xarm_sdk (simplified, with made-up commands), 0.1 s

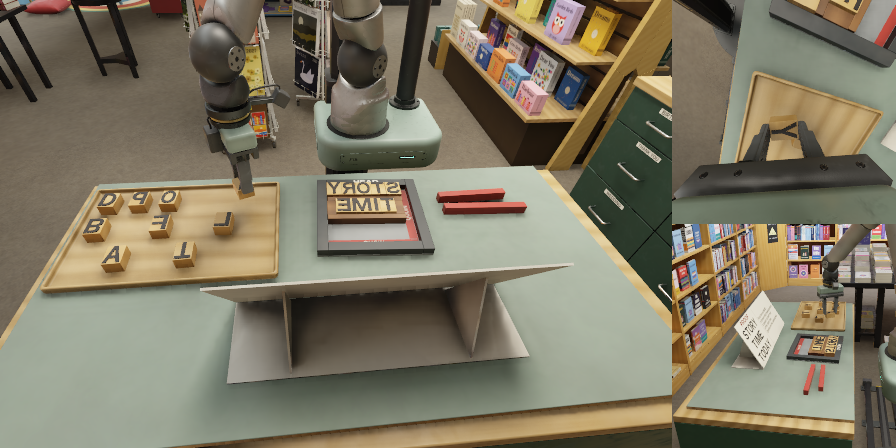R 347 -263 88, 0 0 -100, 92 38 0, 39. Camera 896 -152 498, -71 8 -70, 10 100 2
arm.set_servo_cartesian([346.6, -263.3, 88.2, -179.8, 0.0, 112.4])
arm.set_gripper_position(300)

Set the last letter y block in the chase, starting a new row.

arm.set_servo_cartesian([360.4, -235.6, 89.2, -179.8, 0.0, 137.9])
arm.set_gripper_position(231)
